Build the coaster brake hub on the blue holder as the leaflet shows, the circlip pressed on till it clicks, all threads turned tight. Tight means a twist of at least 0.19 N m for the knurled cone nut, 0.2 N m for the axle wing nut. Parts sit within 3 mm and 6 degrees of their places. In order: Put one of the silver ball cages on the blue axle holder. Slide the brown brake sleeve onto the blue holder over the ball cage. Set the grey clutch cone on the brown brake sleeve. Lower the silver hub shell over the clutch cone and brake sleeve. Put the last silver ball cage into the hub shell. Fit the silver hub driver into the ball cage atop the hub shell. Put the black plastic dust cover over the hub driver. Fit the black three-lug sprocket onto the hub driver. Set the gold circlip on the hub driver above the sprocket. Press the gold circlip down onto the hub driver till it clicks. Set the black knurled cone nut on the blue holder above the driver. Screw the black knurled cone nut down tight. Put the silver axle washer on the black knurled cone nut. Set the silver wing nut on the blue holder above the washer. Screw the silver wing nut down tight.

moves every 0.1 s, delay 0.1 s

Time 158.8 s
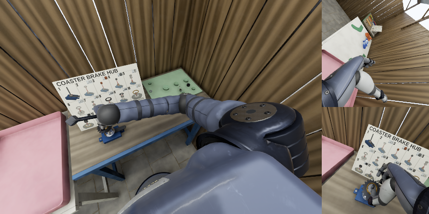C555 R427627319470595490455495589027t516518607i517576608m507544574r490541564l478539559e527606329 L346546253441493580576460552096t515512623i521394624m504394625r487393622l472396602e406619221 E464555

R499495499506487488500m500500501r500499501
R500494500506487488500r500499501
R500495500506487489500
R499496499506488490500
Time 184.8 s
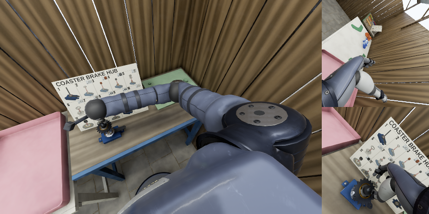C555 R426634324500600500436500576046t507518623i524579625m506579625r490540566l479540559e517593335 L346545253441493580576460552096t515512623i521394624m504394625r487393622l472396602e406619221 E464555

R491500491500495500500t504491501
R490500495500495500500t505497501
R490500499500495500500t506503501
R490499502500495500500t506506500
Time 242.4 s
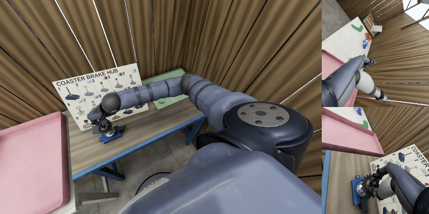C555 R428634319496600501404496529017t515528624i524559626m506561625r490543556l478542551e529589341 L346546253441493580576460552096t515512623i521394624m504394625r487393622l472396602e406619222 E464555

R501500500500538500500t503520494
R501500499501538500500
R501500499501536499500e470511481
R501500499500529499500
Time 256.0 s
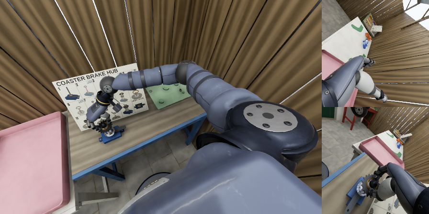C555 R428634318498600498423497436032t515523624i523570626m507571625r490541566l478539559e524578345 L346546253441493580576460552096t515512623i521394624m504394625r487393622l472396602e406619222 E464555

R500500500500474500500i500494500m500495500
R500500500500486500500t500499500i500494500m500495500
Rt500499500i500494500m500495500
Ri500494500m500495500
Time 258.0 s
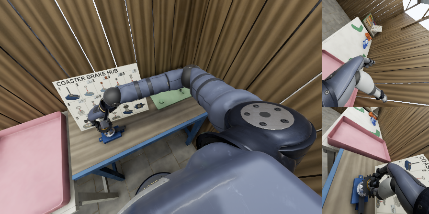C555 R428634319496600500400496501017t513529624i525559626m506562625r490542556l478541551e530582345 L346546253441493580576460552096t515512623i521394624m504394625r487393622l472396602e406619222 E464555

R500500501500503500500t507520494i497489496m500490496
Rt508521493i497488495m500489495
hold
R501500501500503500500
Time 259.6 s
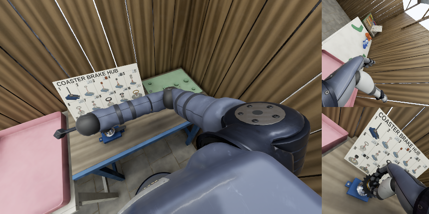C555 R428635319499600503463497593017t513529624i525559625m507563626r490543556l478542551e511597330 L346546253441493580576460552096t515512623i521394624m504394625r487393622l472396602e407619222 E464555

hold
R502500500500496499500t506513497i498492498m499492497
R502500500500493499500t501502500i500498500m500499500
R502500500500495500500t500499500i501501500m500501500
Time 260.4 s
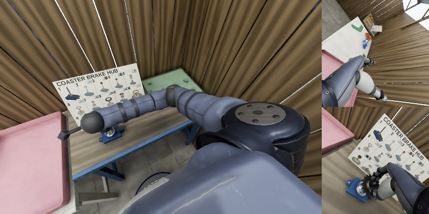C555 R428635319498600503446496584024t514526624i525564626m506566625r490543556l478542551e514597332 L346546253441493580576460552096t515512623i521394624m504394625r487393622l472396602e407619222 E464555

R501500500499448500500t501498500i499506500r500498506l500499503
R501499500499447500500l501499506
R501499499499449500500r500500503l501499504e521468520
R500499499499454501500i500499500r500500502l501499504e511464518
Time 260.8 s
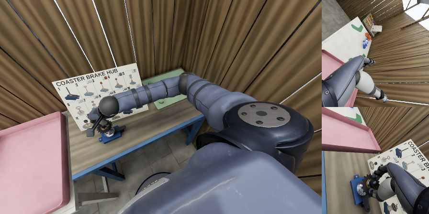C555 R428635318498600501403498526033t514523624i524571625m506570626r490540562l478540556e526588341 L346545253441493581576460552096t515512623i521394624m504394625r487393622l472396602e406619221 E464555

R499499500499460501500r500500502l500500502
R499499501499463501500r500500502
R500499501499464501500r500500502l500500501
R500499500499464501500r500500502
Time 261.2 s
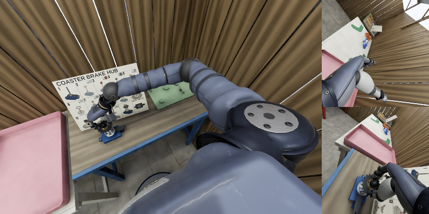C555 R428634319497600500406497466033t515523624i524570625m506571626r490540564l478539559e528576347 L346545253441493580576460552096t515512623i521394624m504394625r487393622l472396602e406619222 E464555

R499498499499464500500
R499499499500464500500t500503501i500495500m500494500e478512490
R499500499500467501500
R500500499499474500500t500504500i500495500m500494500
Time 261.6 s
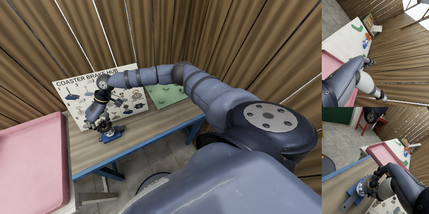C555 R428635318498600498437497423029t515524624i524568625m506568626r490540566l478539560e521578344 L346546253441493580576460552096t515512623i521394624m504394625r487393622l472396602e406619222 E464555

R500499500500486500500t500505500i500495500m500494500
Rt500501500i500495500m500494500
R500500500500499500500i500495500m500494500
Ri500495500m500499499
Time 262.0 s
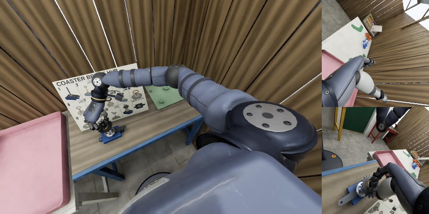C555 R428634318498600497452496412021t515526625i524562625m506562626r490540566l478539560e515579342 L346546253441493580576460552096t515512623i521394624m504394625r487393622l472396602e406619221 E464555

Ri500495500
Rt501509498i499498499m500495498
R501500501t501517496i499495498m499491497r500500497l501500497
R501500501500503500500t501519495i498494497m499490497
R500500501500510500500t501517495i499493497r500500497
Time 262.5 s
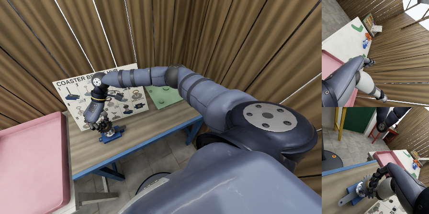C555 R428634318498600497452496412019t515527625i524560626m506561626r490540565l479539559e515579342 L346546253441493580576460552096t515512623i521394624m504394625r487393622l472396602e406619222 E464555

R500500500500518500500t502516496r500500497l501500497
R500500500501527500500t503517495i499492497m500489495
R500500501501534500500t504520494i498492497m500488495r500500497e523493509
R500500501500537500500t507522493i498491497m499487494r500501497l500500498
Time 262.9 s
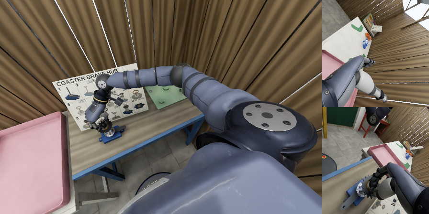C555 R428634318498600498431497428018t512527624i524559625m506561626r490540561l479539555e521579344 L346546253441493580576460552096t515512623i521394624m504394625r487393622l472396602e406619222 E464555

R500501501500538500500t509522493m499485493l500500498e519500504
R500501503500538500500r500501498l500501498e514511499
R500500502500536500500t509521493r500501498
R500500502500529500500
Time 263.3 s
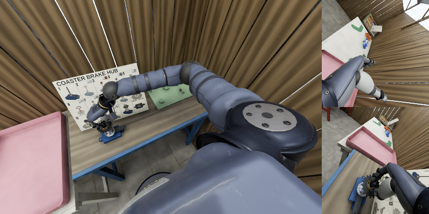C555 R428634318497600499403497475017t510529624i525558625m508562626r490541558l479540553e529579346 L346545253441493580576460552096t515512623i521394624m504394625r487393622l472396602e406619222 E464555

R500500502500520501500t513521494i497492497m497483493r499501499l500501499
R500500501500511500500
hold
Rm499483492r500502499l500501499
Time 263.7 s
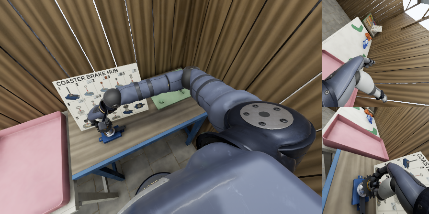C555 R428634318496600500400496506017t514529624i524558625m507563627r490542557l478541552e530583344 L346545253441493580576460552096t515512623i521394624m504394625r487393622l472396602e406619222 E464555

R501500503501500500500
hold
Rt504521493
R501500503500503500500
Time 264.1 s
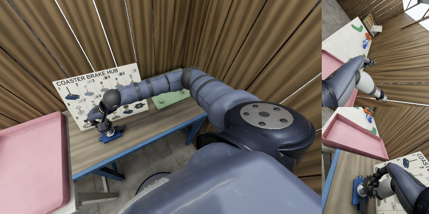C555 R428634318496600500400496506016t517529624i523558625m507562627r490543556l478542551e530583344 L346545253441493580576460552096t515512623i521394624m504394625r487393622l472396602e406619222 E464555

R501500503500510500500
R501501503500519499500
R501501503500528499500
R502501504500535499500t500518494i499494498m498484493
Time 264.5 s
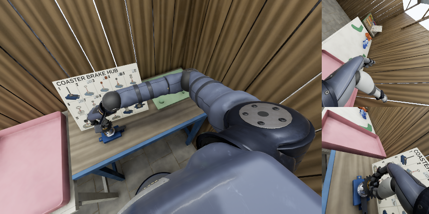C555 R428634318496600500402496520014t519531624i523556624m508563627r490543556l478542551e529586343 L346545253441493580576460552096t515512623i521394624m504394625r487393622l472396602e406619222 E464555

R503501505501538499500t498515495m497481491
R504501506501539499500t495511497m498483492e475514484
R505501506500539499500t495511496m499485494e473511483
R506501505500536499500
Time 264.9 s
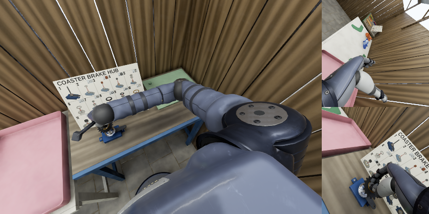C555 R427634318496600502426496567005t522538622i523553623m506562627r490543556l478542551e521594337 L346546254441493580576460552096t515512623i521394624m504394625r487393622l472396602e407619222 E464555

R507501504501529498500t496513495
R507502504501521498500t497513495m498484493
R508502504500511498500t498512495m498482492
Rt496513495i499496499m498482492
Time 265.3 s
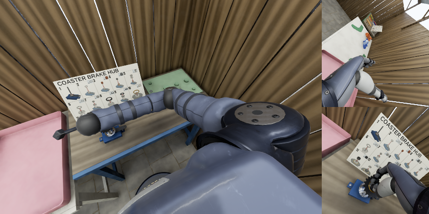C555 R427634318497600503461495592004t521539622i523552623m508564628r490543556l478542551e512598330 L346546253441493580575460552096t515512623i521394624m504394625r487393622l472396602e408619222 E464555

hold
hold
R508503503500489497500t496511496i499497499m497482493
R508503503501479497500t495503499i500503500m498490495r500498502l500499501
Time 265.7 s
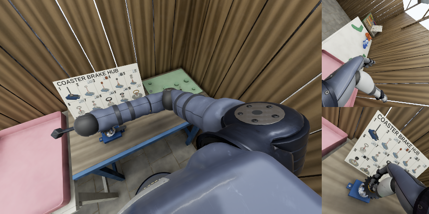C555 R427634318496600503463496593003t522540622i523551623m508564628r490543556l478542551e511598329 L346546253441493580576460552096t515512623i521394624m504394625r487393622l472396602e407619222 E464555

R509503503501485498500t494490502i501513502m499502497r500499504l501498505
R508503503500495499500t493483503i502516502m499508498r500498509l501498508
Rt490481503i501517501m499508498l501498506
Rt487480503i500509501r500499505l500499504
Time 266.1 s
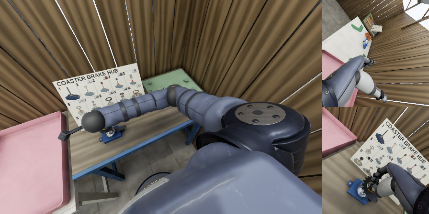C555 R427633319496600504446495584012t525537622i524563625m507565625r490542561l479540555e515597333 L346546253441493580576460552096t515512623i521394624m504394625r487393622l472396602e407619222 E464555

Rm500502500
R500501499500497499500t499499500e500496503
R499500499500487499500t502503500i500499500r500500501e508492509
R499499499500475500500 L500500499
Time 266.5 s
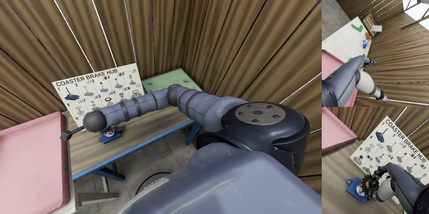C555 R428634319498600503444496583038t513519625i524572626m506571625r490541565l478539559e515596333 L346546253441493580576460552096t515512623i521394624m504394625r487393622l472396602e406619221 E464555

R501500500499461500500t501502500
R502500500499450500500e532477522
R501500501500450500500 L501499501
R500500500500454500500e515470517
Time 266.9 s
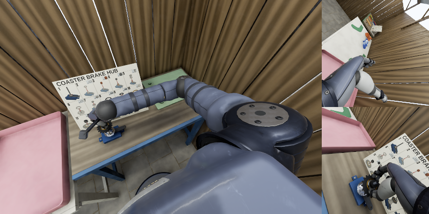C555 R428635318498600502409497541034t515522625i524571626m507571625r490541566l478539559e526589340 L346546253441493580576460552096t515512623i521394624m504394625r487393622l472396602e406619221 E464555

R500499499499458500500
R500498500499461501500
R500499501499463501500
R499499501499465500500
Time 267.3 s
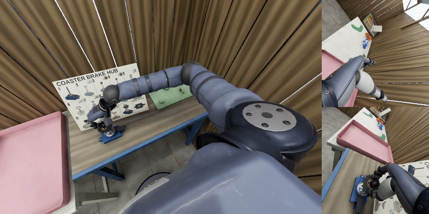C555 R428635318497600500402498478034t515522625i524571626m507571625r490541566l478539559e529578346 L346546253441493580576460552096t515512623i521394624m504394625r487393622l472396602e406619222 E464555

R499499500499468500500
R499500499499475501500t500506500i500494500m500495500
R500500499499487501500
R501500500500496500500t500506500i500493500m500495500
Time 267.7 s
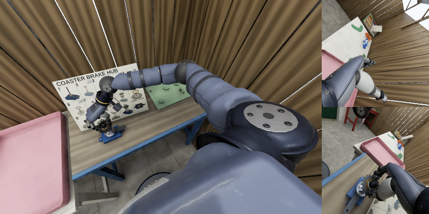C555 R428634318497600498423496437032t515523625i524570626m507570625r490541566l478539559e524577345 L346546253441493580576460552096t515512623i521394624m504394625r487393622l472396602e406619222 E464555

Rt500500499i500493500m500495500
Ri500493499m500495500
R499499499t500499500m500495500
Rt501504500m500499500
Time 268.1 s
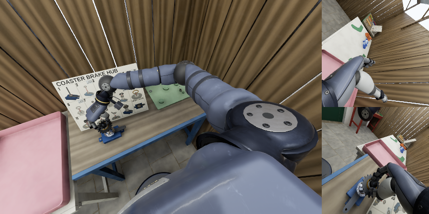C555 R428634318497600498425496434022t515526624i524562626m507564625r490541566l478539559e523578345 L346545253441493580576460552096t515512623i521394624m504394625r487393622l472396602e406619222 E464555

Rt502517496i498492497m499495497r500500498l501501498
R501500501t503528491i498488496m499490495r500500497
Rt503530489i497486495m499488494l501500497
Rt502521493i498489496m500492496r500500497l500500498
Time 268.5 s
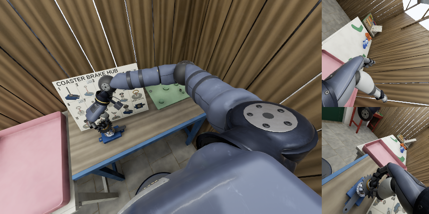C555 R428634318497600498425496434018t515528624i524560625m506562625r490541564l479540558e523578345 L346545253441493580576460552096t515512623i521394624m504394625r487393622l472396602e406619222 E464555

Rr500500497l500500498
Rr500500497l500500498
Rr500500497l501501498
hold
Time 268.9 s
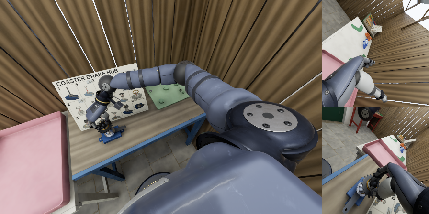C555 R428634318497600498425496434017t514528624i524560625m506562625r490540561l479540555e523578345 L346545253441493580576460552096t515512623i521394624m504394625r487393622l472396602e406619222 E464555

R500500500500503500500r500501497l500501498
R500500500500511500500
R499500500500518500500e509493504
R499500500500521500500t504520494r500501498l500501498
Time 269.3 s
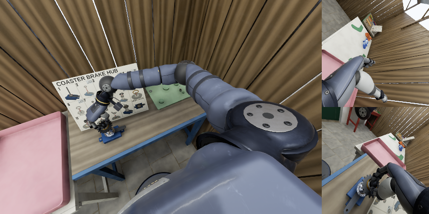C555 R428634318497600498420497440017t513528624i524560625m506562625r490541558l479541553e525577345 L346545253441493580576460552096t515512623i521394624m504394625r487393622l472396602e406619222 E464555

R499499501500518500500t506523492i497488496m499490496
R499499501t507526491i497487495m499488495
R499500502500503501500t507529489i497487495m499486494r499501499
hold
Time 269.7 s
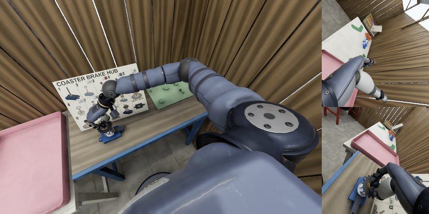C555 R428635318497600498409497460017t513529624i524558625m506563625r490542556l478542551e527576347 L346546253441493580576460552096t515512623i521394624m504394625r487393622l472396602e406619222 E464555

hold
R498500503501506500500
R498500504501512500500
R498500505500514500500
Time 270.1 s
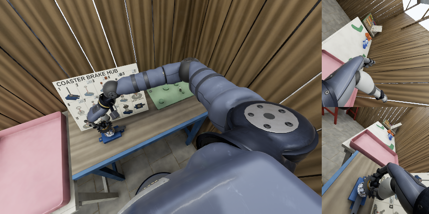C555 R428635318497600499407496463016t513529624i524557625m506563625r490543556l478542551e528576347 L346546253441493580576460552096t515512623i521394624m504394625r487393622l472396602e406619222 E464555

R498500505500514500500
hold
hold
R498499505501502500500t510529489m500485493
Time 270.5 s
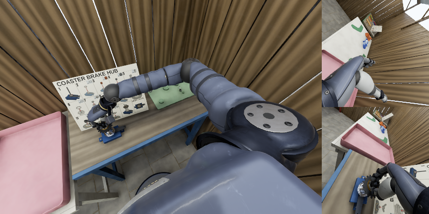C555 R428635318496600499402496479016t511529624i524557625m506563625r490543556l478542551e529576347 L346546253441493580576460552096t515512623i521394624m504394625r487393622l472396602e406619222 E464555

hold
hold
R499500505500506500500
R499500506500512500500
